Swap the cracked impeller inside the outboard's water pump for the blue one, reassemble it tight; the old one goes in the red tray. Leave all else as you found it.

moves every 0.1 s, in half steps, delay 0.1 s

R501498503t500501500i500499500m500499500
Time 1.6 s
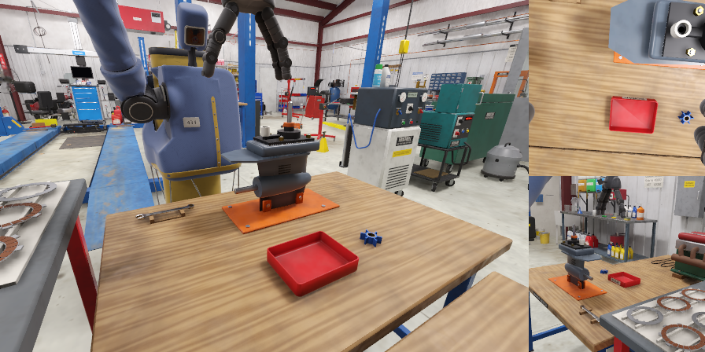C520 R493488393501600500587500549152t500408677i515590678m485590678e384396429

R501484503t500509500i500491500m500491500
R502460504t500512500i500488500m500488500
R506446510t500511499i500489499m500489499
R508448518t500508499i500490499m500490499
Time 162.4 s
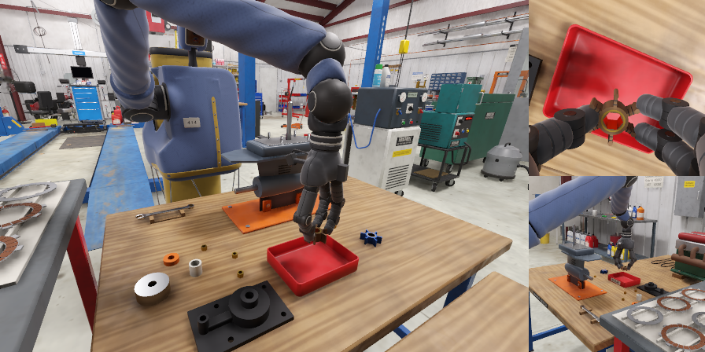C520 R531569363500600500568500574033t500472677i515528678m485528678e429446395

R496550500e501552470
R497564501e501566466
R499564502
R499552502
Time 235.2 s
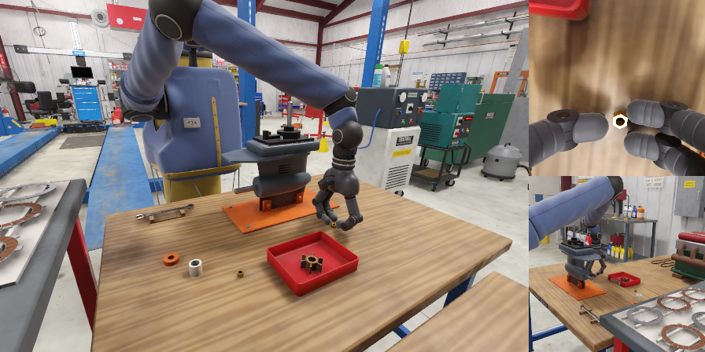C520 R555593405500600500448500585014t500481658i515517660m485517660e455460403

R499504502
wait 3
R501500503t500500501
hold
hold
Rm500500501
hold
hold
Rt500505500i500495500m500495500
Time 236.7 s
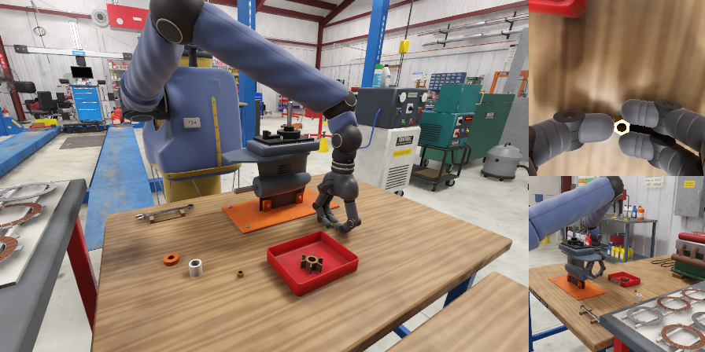C520 R555594405500600500448500585004t500486658i515512660m485512660e455460403

Rt500503500i500495500m500495500
Rt500499500i500500499m500500499
Rt500500499i500500499m500500499
R499500502
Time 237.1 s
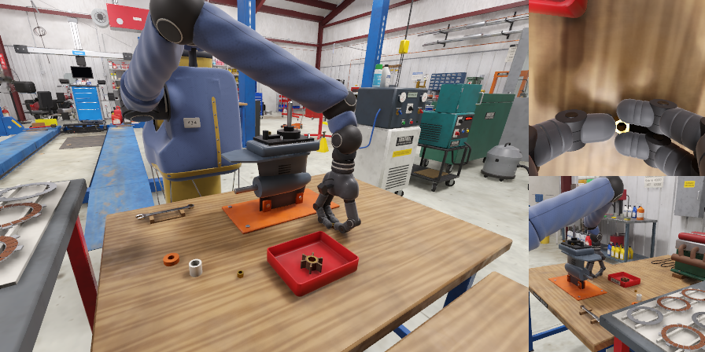C520 R555594405500600500448500585000t500487658i515510659m485510659e455460403

Rt500502500i500498500m500498500
Rt500502500
R501498503
hold
R501492503
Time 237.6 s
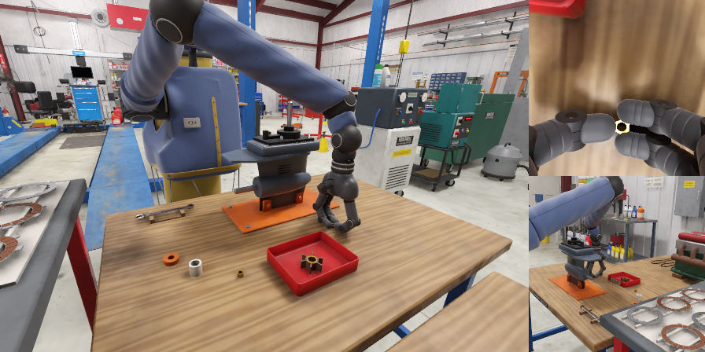C520 R555594405500600500448500585000t500488658i515509660m485509660e455460403

R501478503
R501454503
R499428502
R499406502
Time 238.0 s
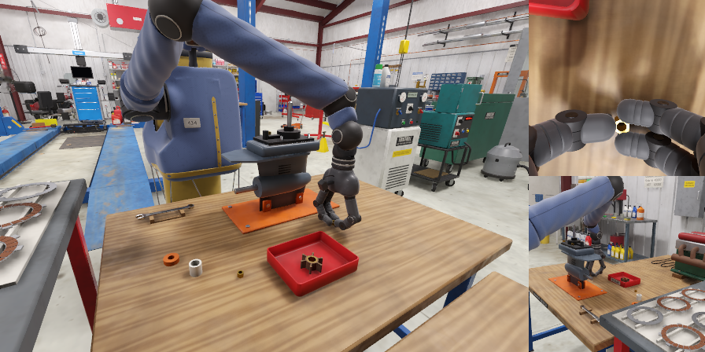C520 R555590405500600500448500585000t500487658i515509660m485509660e454457403

R501394503e484442523
R502390501500502500500e485440526
R502388501e486444529
R499388506500512500500e485450526
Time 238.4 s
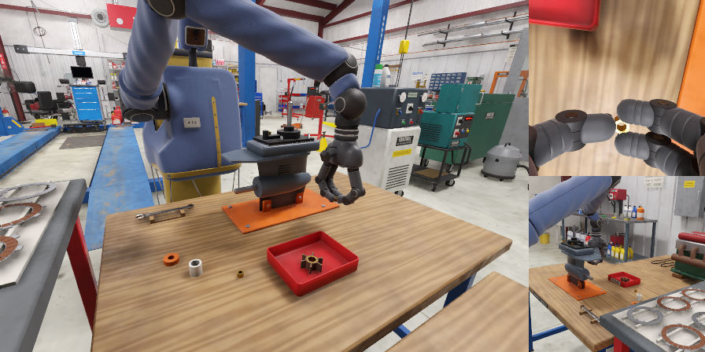C520 R555566405501600500448501586000t500487658i515509660m485509660e448442409

R496390516502530501500e484456523
R489392528502546501500
R483400543499556502500
R477408553499562502500e477456521
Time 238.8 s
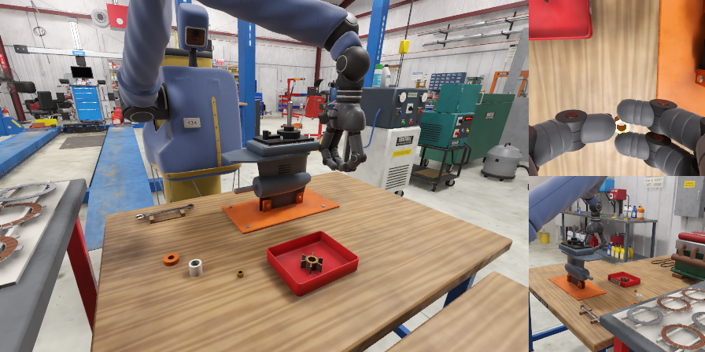C520 R553544409501600500470500595000t500487658i515509660m485509660e442432412

R472418565499566502500e475450527
R469424572501566503500e472444533
R465436579501564503500e472450530
R466448577502554501500e473464519
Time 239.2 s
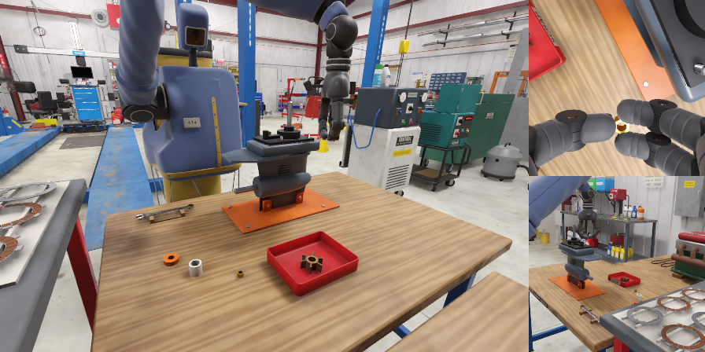C520 R547527422501600500516500599000t500487658i515509660m485509660e435421419

R470466570502542501500e478470519
R476486555502528501500e485474519
R483506539501518503500
R492520523
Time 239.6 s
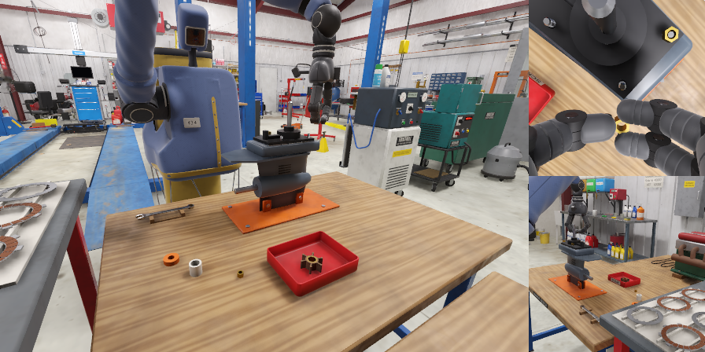C520 R541522435501600499543500590000t500487658i515509660m485509660e431415422

R498528508
R501522503
R501510503
hold
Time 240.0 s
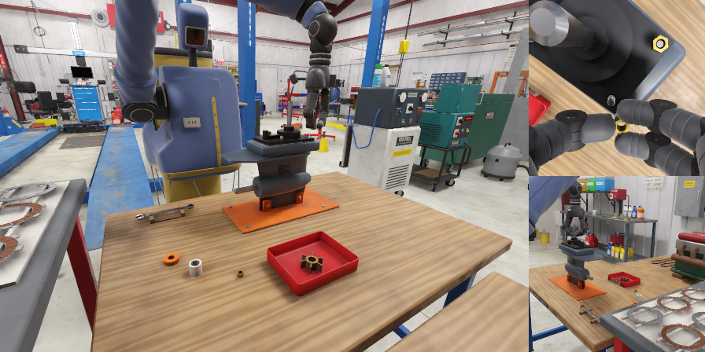C520 R540526437500600500545500589000t500487658i515509660m485509660e432417420

hold
hold
R485502498
R472504493
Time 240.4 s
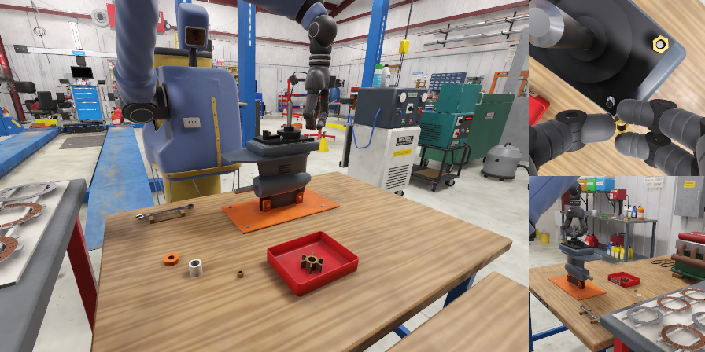C520 R540527437500600500545500590000t500487658i515509660m485509660e431418419

R475504495
R491506500
R502508504
R502510504
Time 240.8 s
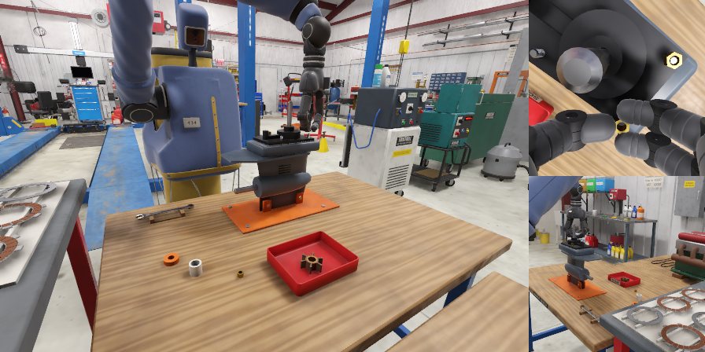C520 R536528436500600500545500590000t500487658i515509660m485509660e429418417

R501510503
R499510502
hold
hold
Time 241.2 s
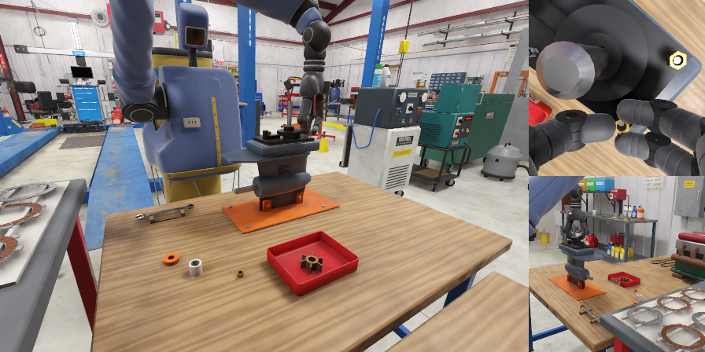C520 R536530436500600500545500590000t500487658i515509660m485509660e429419416

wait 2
Rt500502499
Rt500500499i500501499m500501499
Rt500497500i500505500m500505500
Rt500494500i500507500m500507500
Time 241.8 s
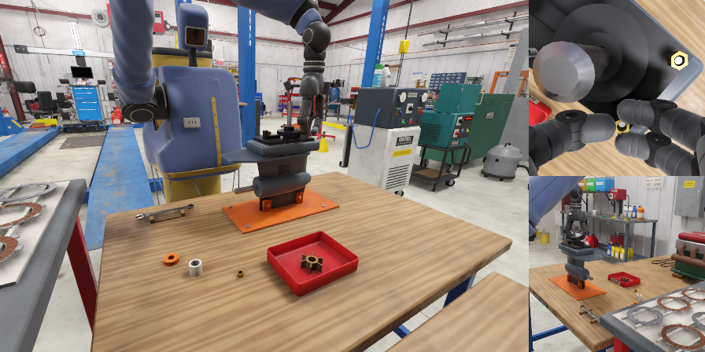C520 R536531436500600500545500590001t500487658i515511660m485511660e429420416

Ri500507500m500507500
Rm500504500
Ri500502500
hold
R501496503
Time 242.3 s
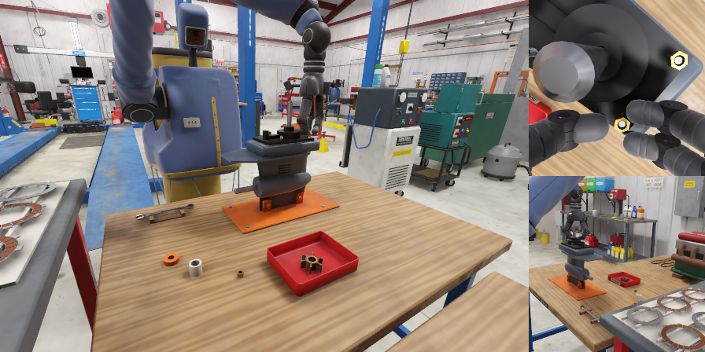C520 R536531436500600500545500590013t500482658i515517660m485517660e429420416

R501484503
R501464503e492482514
R501434503e487468527
R499412502e482460536
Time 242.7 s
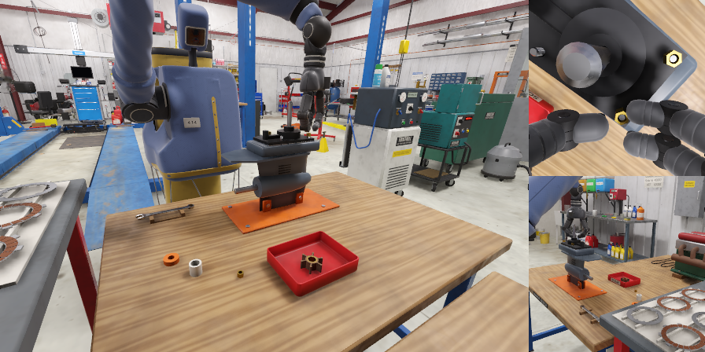C520 R536524436500600500545500590013t500481658i515517660m485517660e428416419

R495402493498496499500e477456537
R487408479500490500500e471458534
R471434454500486500500e464470519
R461462432500484500500e458482501
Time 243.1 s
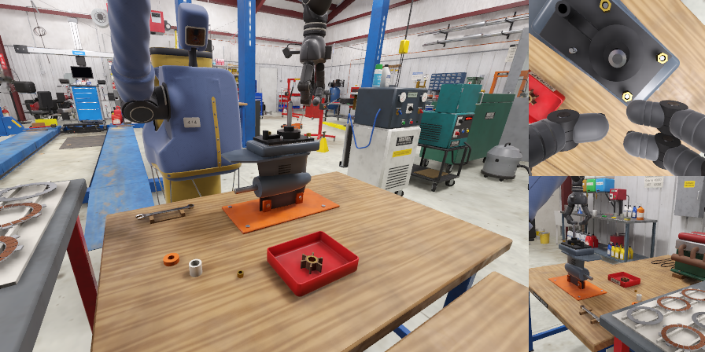C520 R533506431501600500539500592013t500481658i515517660m485517660e421407426

R452494415500482500500
R447516408499478502500
R444536408499476502500
R446544412499474502500e460516466
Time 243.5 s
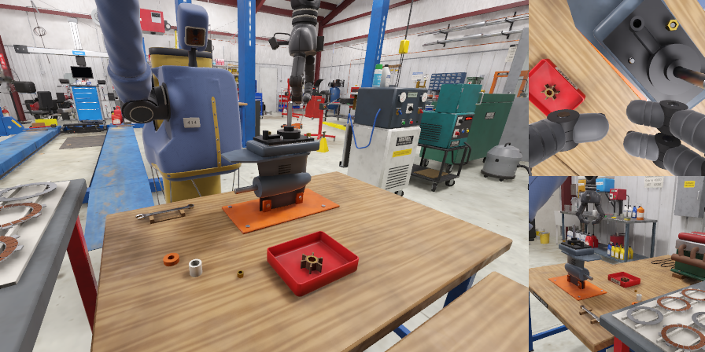C520 R522508411500600500525500597013t500481658i515517660m485517660e410407420

R449554416500474500500e462518465
R451558420498474499500
R453562421498472499500
R452566422497472501500
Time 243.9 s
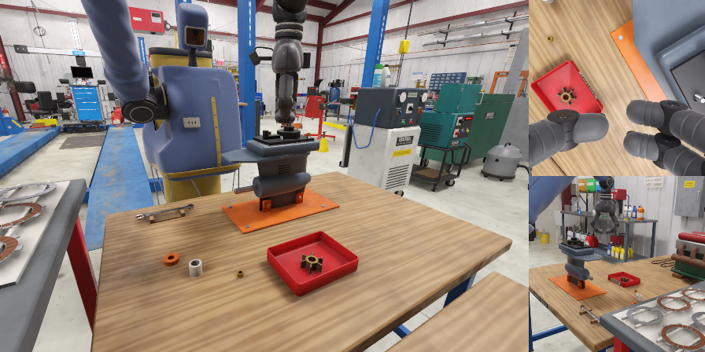C520 R512521393501600501505499600013t500481658i515517660m485517660e402412413

R455570426497472501500
R456574427498472499500e480532463
R459576431500472500500e477548450
R460580433500472500500e475568435
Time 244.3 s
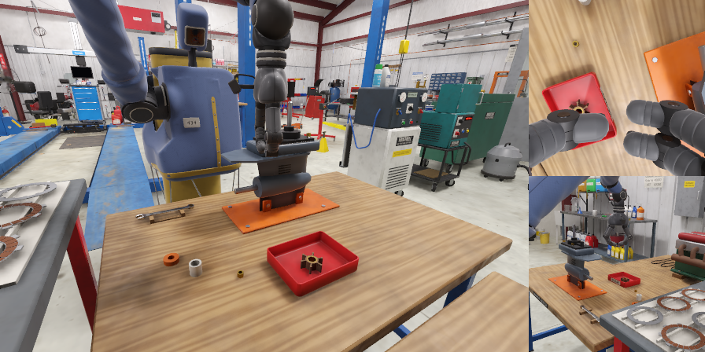C520 R502536378500600501485499599013t500481658i515517660m485517660e397419404

R461584434498474499500e472584424
R462588437498476499500e476576436
R467590445498476499500e482578442
R471594454497478501500e486584444
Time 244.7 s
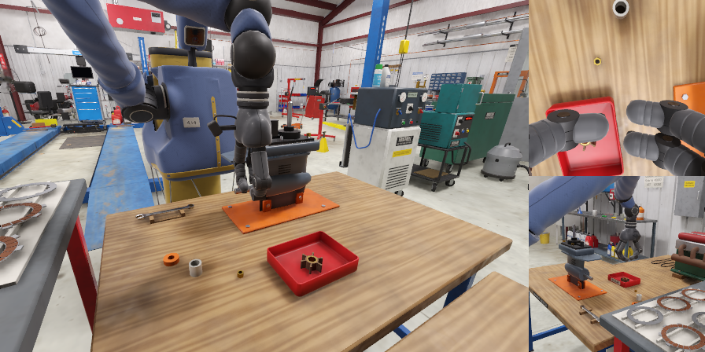C520 R495553365500600501469499595013t500481658i515517660m485517660e393431394

R474600460497480501500e488584447
R482602467498484499500e490590448
R489592480498488499500e495582456
R495580493e503564470
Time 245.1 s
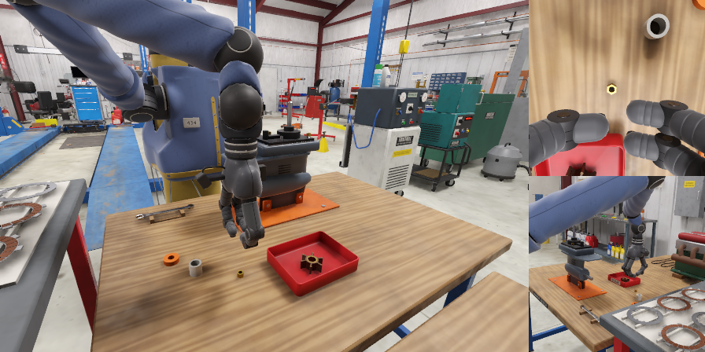C520 R490577356500600500456500590013t500481658i515517660m485517660e390452381

R499556502498496499500
R501536503
R499516502500500500500
hold
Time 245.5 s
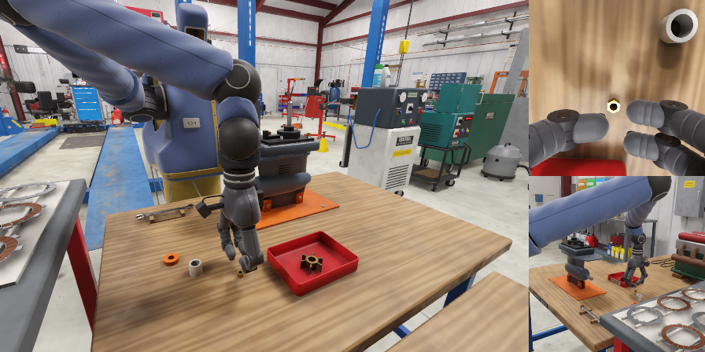C520 R490586356500600500454500589013t500481658i515517660m485517660e390457378

hold
R501496503
hold
hold
R501496503
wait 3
R500512496500502500500
R501526489500504500500
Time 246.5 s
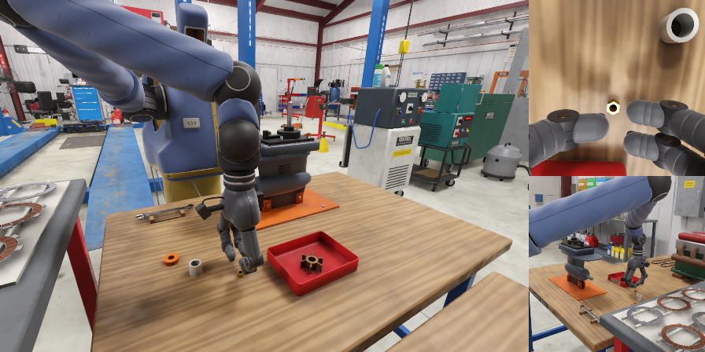C520 R490586356500600500454500589013t500481658i515517660m485517660e391457378

R500534491500504500500
R501530498
R501520503
R500512504
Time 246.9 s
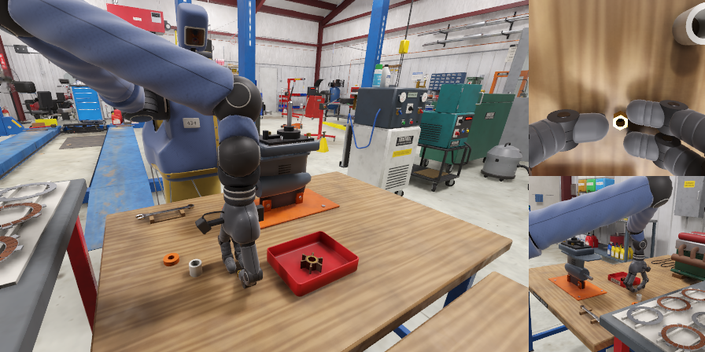C520 R490593354500600500456500590013t500481658i515517660m485517660e392462376

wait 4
R501500503
hold
R501502503
Rt500500501
hold
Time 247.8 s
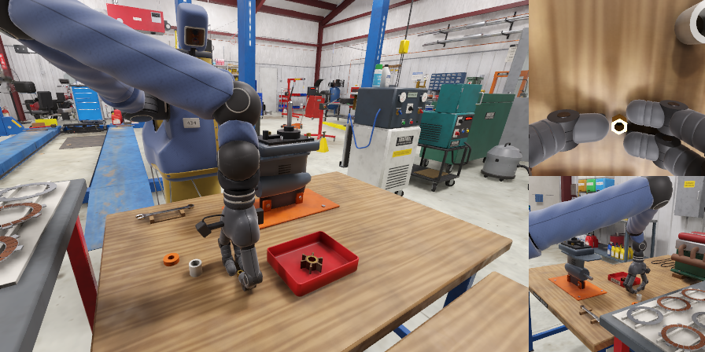C520 R490594355500600500456500590013t500482658i515517660m485517660e392463376

Rt500499501i500500501
hold
Rm500501501
Rt500504501i500495501m500496501
R499500502
Rt500504500i500495500m500495500
R500500500t500504500i500495500m500495500
Ri500495500m500495500
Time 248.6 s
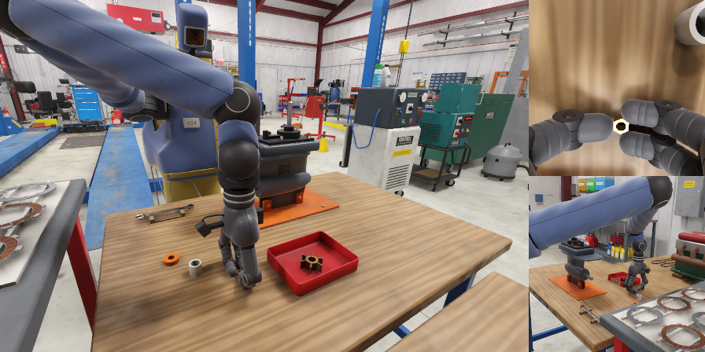C520 R490594355500600500456500590004t500486658i515512660m485513660e392463376

R501500503t500503500i500495500m500495500
Rt500499500i500500499m500500499
R501498503t500501499i500500499m500500499
Rm500500499
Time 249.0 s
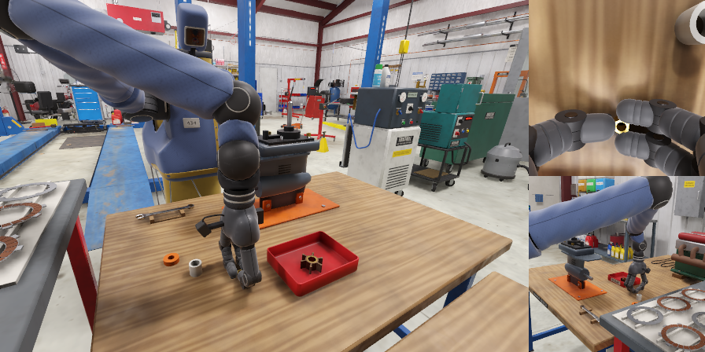C520 R490594355500600500456500590000t500487658i515509660m485510660e392463376

Rt500502499i500498499m500498499
hold
hold
R501482503
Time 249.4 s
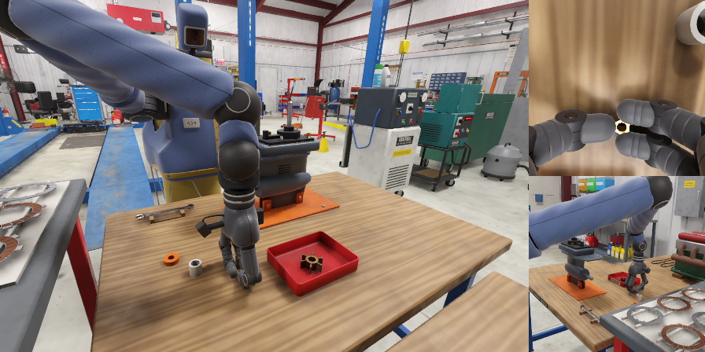C520 R490594355500600500456500590000t500487658i515509659m485510660e392463376

R501462503497500501500
R501432503497496501500
R502410505499490502500
R506396515502468501500e499436530
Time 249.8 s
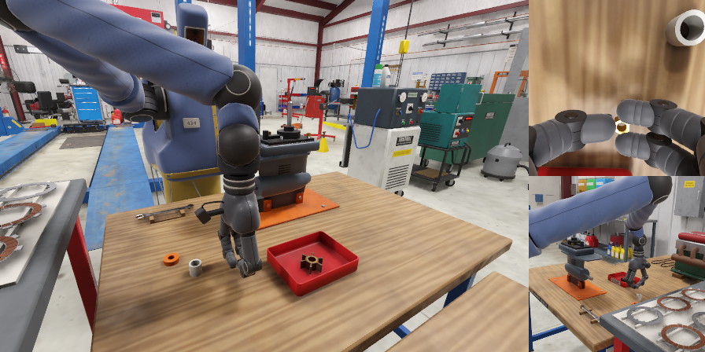C520 R490585355500600499454501589000t500487658i515509659m485510660e391459378

R510396527502444501500e505428535
R513404537500432500500e509428537
R515418543500430500500
R514432545502428501500
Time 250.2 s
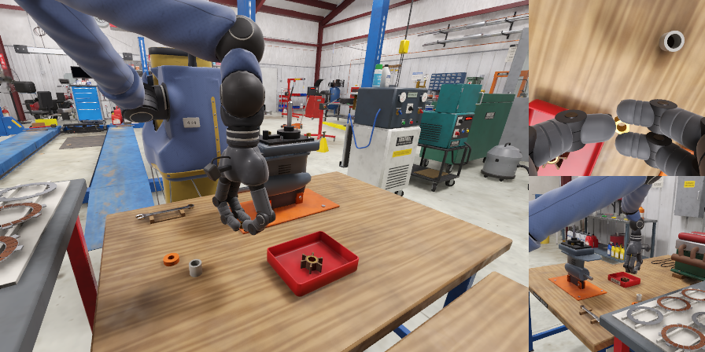C520 R492565360500600499424501565000t500487658i515509659m485510660e390444385

R514438545502428501500
R517442544500428500500
R517446547500428500500e517450539
R516450548502428501500
